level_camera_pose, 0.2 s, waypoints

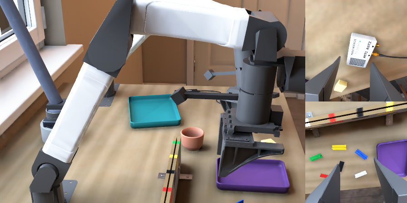R 115 421 696, -7 100 0, 10 1 99, 75. L 220 509 1059, 11 98 -16, 84 0 54, 66. Camera 538, -1 40 92, 100 3 0
R529605424493600500510501599075 L555627515511598484584500554066

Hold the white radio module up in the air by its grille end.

L556629514512598483584499554066
